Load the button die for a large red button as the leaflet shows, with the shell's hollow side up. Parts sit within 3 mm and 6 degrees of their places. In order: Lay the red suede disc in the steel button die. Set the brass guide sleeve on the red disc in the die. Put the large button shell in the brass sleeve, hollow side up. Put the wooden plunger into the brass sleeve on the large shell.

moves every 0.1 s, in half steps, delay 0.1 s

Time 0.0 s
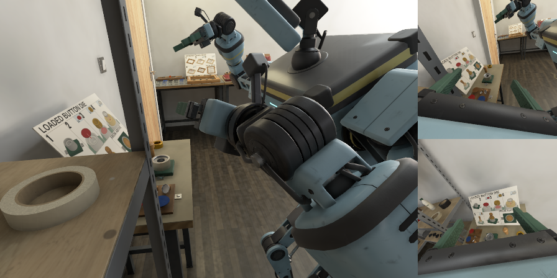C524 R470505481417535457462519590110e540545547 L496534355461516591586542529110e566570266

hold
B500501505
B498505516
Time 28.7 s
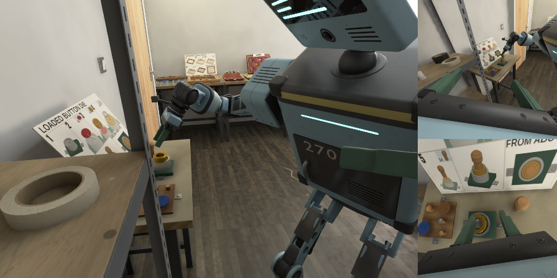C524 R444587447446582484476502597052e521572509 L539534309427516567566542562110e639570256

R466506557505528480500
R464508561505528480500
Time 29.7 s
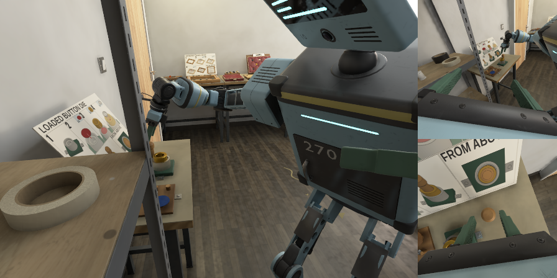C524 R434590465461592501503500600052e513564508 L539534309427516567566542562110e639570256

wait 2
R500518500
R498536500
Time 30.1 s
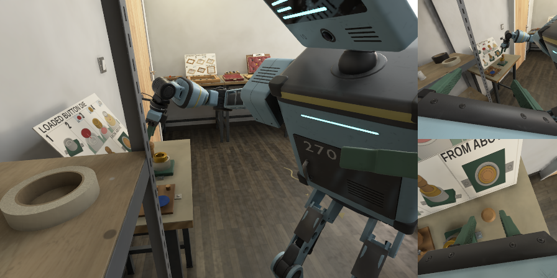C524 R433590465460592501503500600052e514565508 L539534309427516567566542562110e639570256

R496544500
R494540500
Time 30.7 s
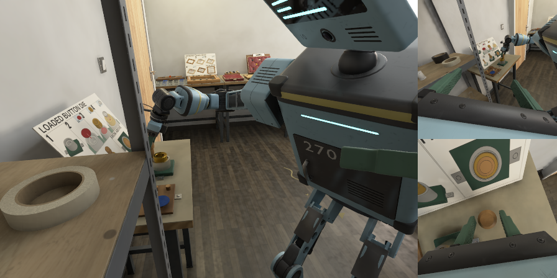C524 R432602465461592501503500600052e515566508 L539534309427516567566542562110e639570256

hold
hold
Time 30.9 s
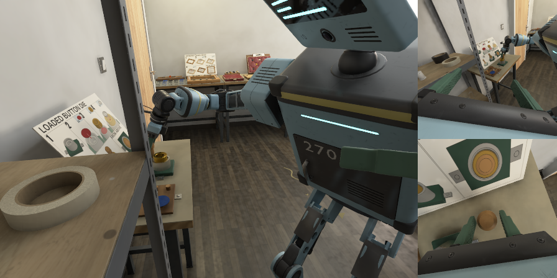C524 R432603465461592501503500600052e515566508 L539534309427516567566542562110e639570256

hold
R500498500500500500479
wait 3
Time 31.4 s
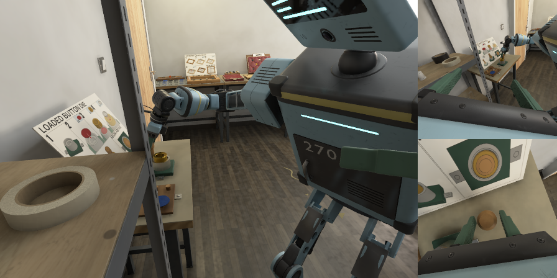C524 R432602465461592501503500600052e515566508 L539534309427516567566542562110e639570256

hold
hold
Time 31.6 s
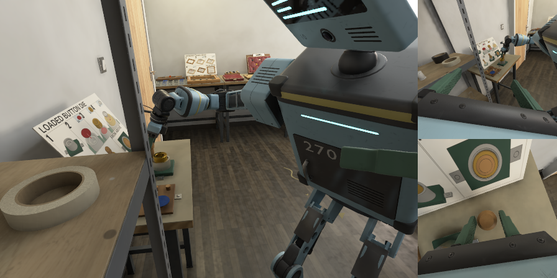C524 R432602465461592501503500600037e515566508 L539534309427516567566542562110e639570256

hold
hold
R500500500500500500494
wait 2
R502476498
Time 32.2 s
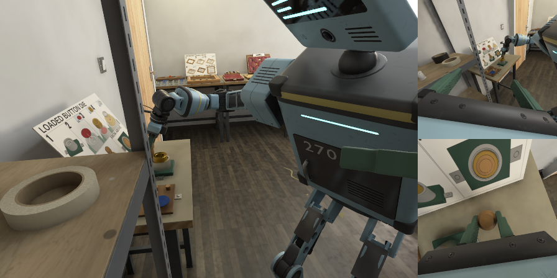C524 R432602465461592501503500600037e515566508 L539534309427516567566542562110e639570256

R506450494
R520430477
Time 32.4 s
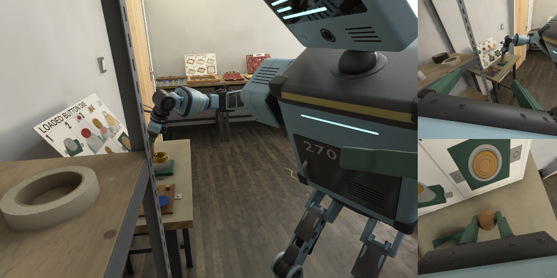C524 R432599464461592501503500600037e514566508 L539534309427516567566542562110e639570256

R537424457
R550426442
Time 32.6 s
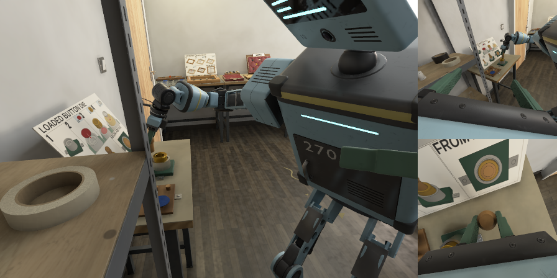C524 R435591461460592501503500600037e512564507 L539534309427516567566542562110e639570256

R557440434
R563464427500500498500
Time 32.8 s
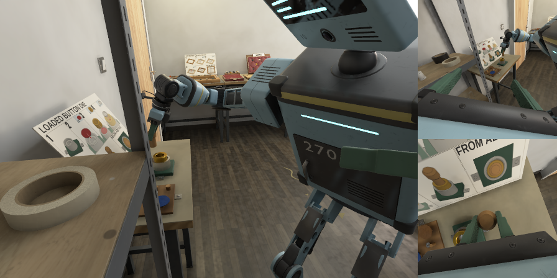C524 R441584455460592501503500600037e510561507 L539534309427516567566542562110e639570256

R563486427
R552502440
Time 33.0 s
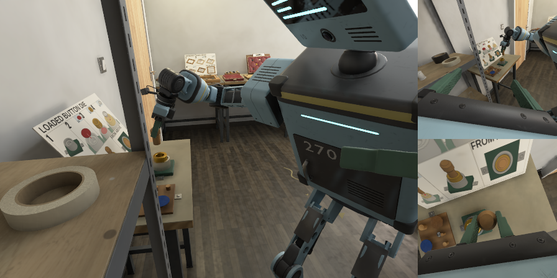C524 R447580447460592502503499600037e507558506 L539534309427516567566542562110e639570256

R537510455
R520508477
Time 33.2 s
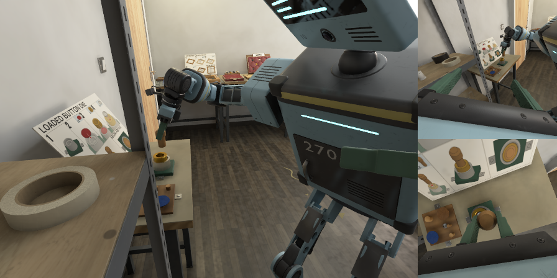C524 R452581441461592502503499600037e506556505 L539534309427516567566542562110e639570256

hold
hold
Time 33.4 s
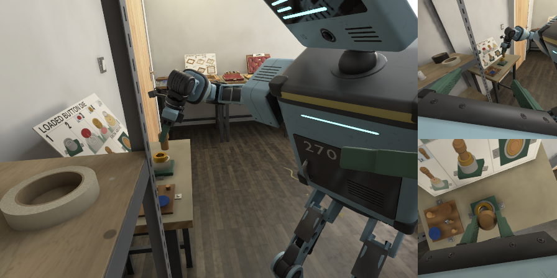C524 R454582439461592501503500600037e506556505 L539534309427516567566542562110e639570256

hold
hold
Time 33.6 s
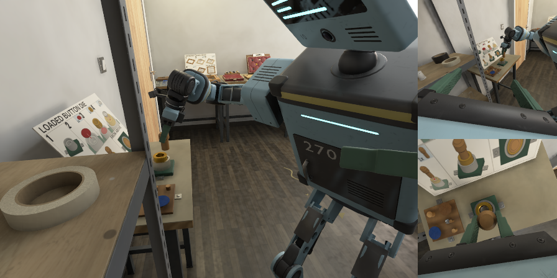C524 R454582439461592501503500600037e506556505 L539534309427516567566542562110e639570256

R489506493
R481512485
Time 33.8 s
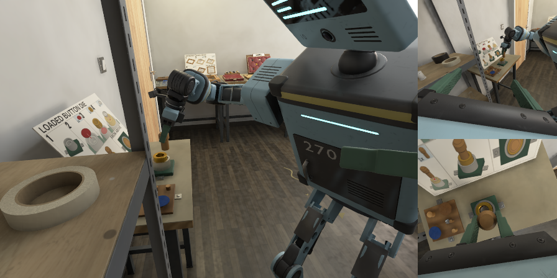C524 R453582439461592501503500600037e505555505 L539534309427516567566542562110e639570256

R479514483
R481512487
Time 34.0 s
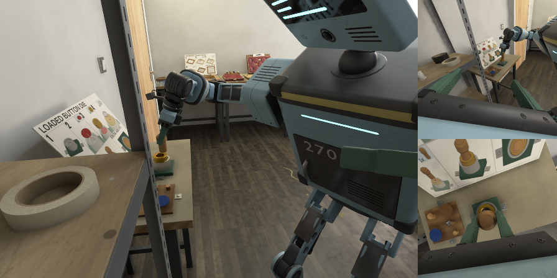C524 R451584437461592501503500600037e503553504 L539534309427516567566542562110e639570256

R487516493
R496522498
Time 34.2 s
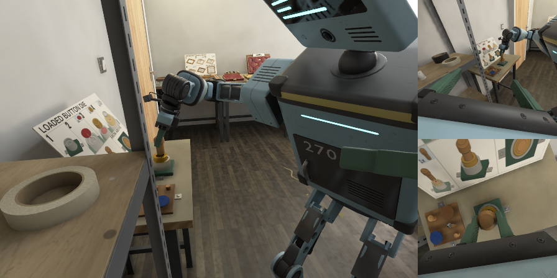C524 R449585436461592501503500600037e503552503 L539534309427516567566542562110e639570256

R500524500
R502522500
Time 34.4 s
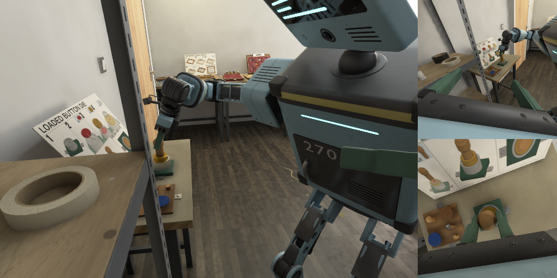C524 R449588436461592501503500600037e503552504 L539534309427516567566542562110e639570256

R502514500
R502506500
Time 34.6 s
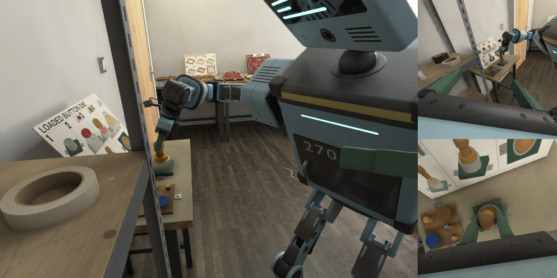C524 R449590436461592501503500600037e503553504 L539534309427516567566542562110e639570256

hold
hold
hold
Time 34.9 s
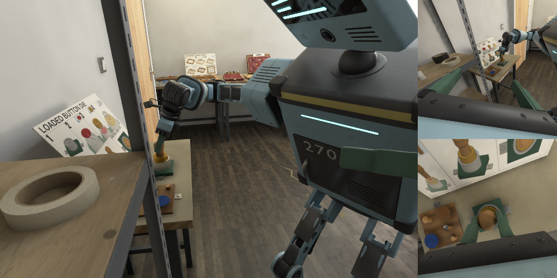C524 R449590436461592501503500600037e503553504 L539534309427516567566542562110e639570256

R500500500500500500529
hold
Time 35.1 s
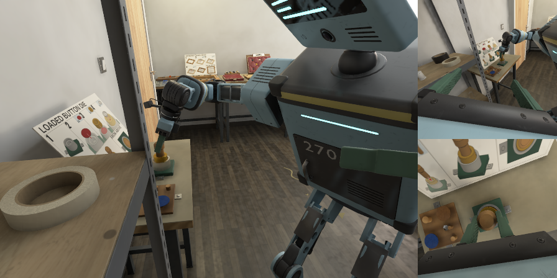C524 R449590436461592501503500600046e503553504 L539534309427516567566542562110e639570256

hold
hold
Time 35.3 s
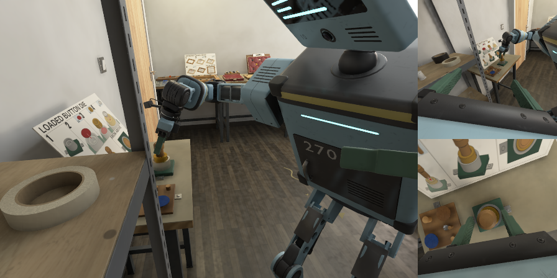C524 R449590436461592501503500600066e503553504 L539534309427516567566542562110e639570256

R500500500
hold
hold
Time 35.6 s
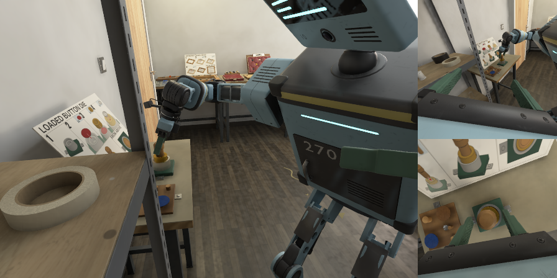C524 R449590436461592501503500600066e503553504 L539534309427516567566542562110e639570256

hold
R506480500
R510458499
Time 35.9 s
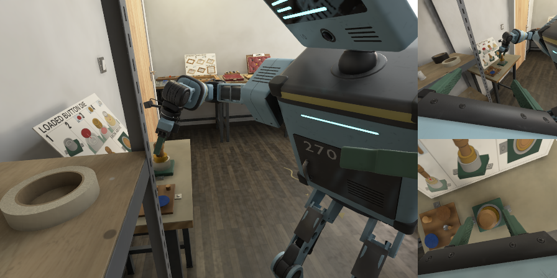C524 R450588436461592501503500600066e503553504 L539534309427516567566542562110e639570256

R508436497
R502420500
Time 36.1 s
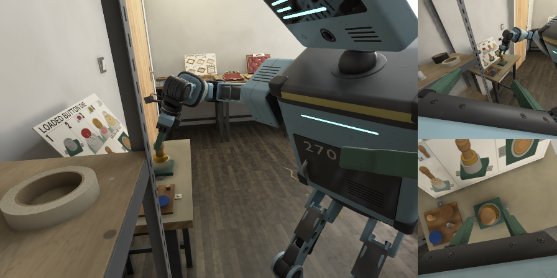C524 R451582436461592501503500600066e502551503 L539534309427516567566542562110e639570256

R498414500
R494420500
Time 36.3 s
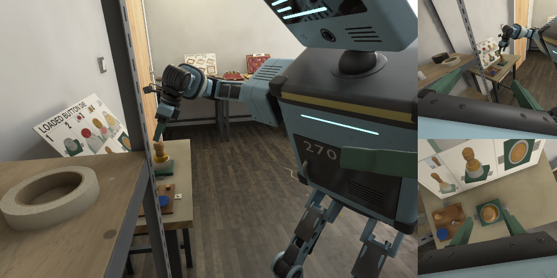C524 R451573436461592501503500600066e500548502 L539534309427516567566542562110e639570256

R494436498
R496454498
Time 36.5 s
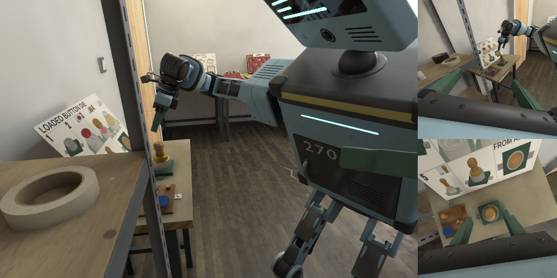C524 R450565436461592501503500600066e499544501 L539534309427516567566542562110e639570256

R498476500
hold
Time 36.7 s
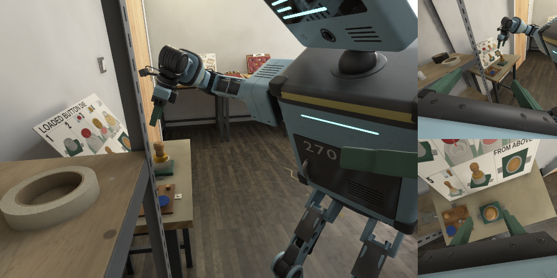C524 R450562436461592502503499600066e498542500 L539534309427516567566542562110e639570256

R498500500498500500500
hold
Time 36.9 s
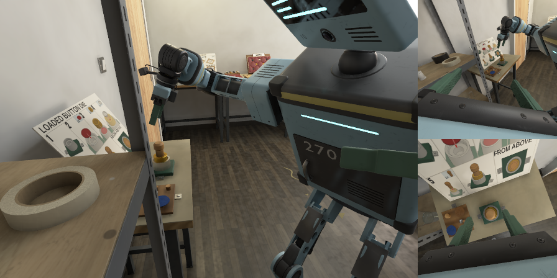C524 R449562436461592501503500600066e498542500 L539534309427516567566542562110e639570256

hold
hold
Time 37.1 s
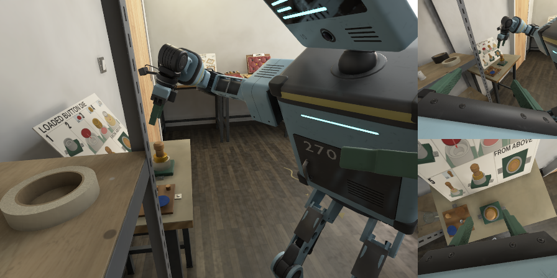C524 R449562436461592501503500600066e498542500 L539534309427516567566542562110e639570256

hold
hold
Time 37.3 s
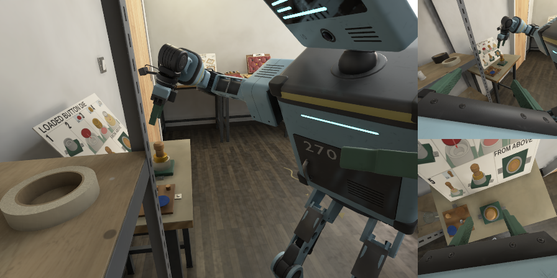C524 R449562436461592501503500600066e498542500 L539534309427516567566542562110e639570256

hold
hold
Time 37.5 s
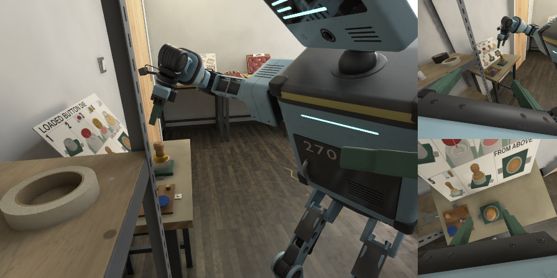C524 R449562436461592501503500600066e498542501 L539534309427516567566542562110e639570256

hold
hold
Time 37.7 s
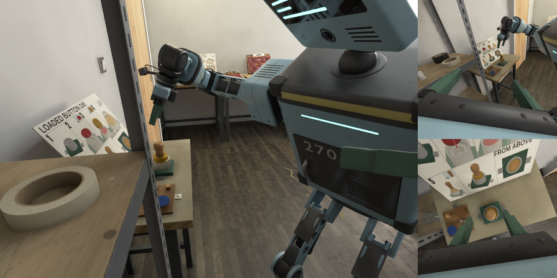C524 R449562436461592501503500600066e498542501 L539534309427516567566542562110e639570256

done
